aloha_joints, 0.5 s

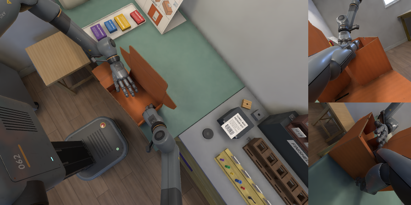R joints 48 66 -86 98 -56 19 80, 475 -104 804, 35 9 -93, -9 99 6, 4, tips 16 46 120, 25 65 123, 6 68 123, -15 69 120. L joints 65 59 -122 88 18 49 41, 424 116 791, -19 -47 -86, -7 88 -47, 28, tips 57 -103 74, 33 -143 96, 6 -153 102, -22 -143 98. Torso joints 681. Base. Camera 377 -180 1595, 18 16 -97, 82 -56 6
[1.130, 1.037, -2.121, 1.542, 0.315, 0.856, 0.708, 0.29, 0.057, -0.103, 0.074, 0.033, -0.143, 0.096, 0.006, -0.153, 0.102, -0.022, -0.143, 0.098, 0.830, 1.158, -1.497, 1.717, -0.976, 0.336, 1.398, 0.04, 0.016, 0.046, 0.120, 0.025, 0.065, 0.123, 0.006, 0.068, 0.123, -0.015, 0.069, 0.120, 0.681, 0.000, 0.000, 0.000]

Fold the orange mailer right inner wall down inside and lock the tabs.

[1.123, 1.026, -2.125, 1.526, 0.320, 0.866, 0.714, 0.29, 0.058, -0.104, 0.074, 0.033, -0.143, 0.096, 0.006, -0.153, 0.101, -0.021, -0.145, 0.096, 0.837, 1.152, -1.502, 1.713, -0.979, 0.336, 1.406, 0.00, 0.022, 0.071, 0.106, 0.024, 0.049, 0.118, 0.006, 0.061, 0.121, -0.015, 0.065, 0.119, 0.681, 0.000, 0.000, 0.000]
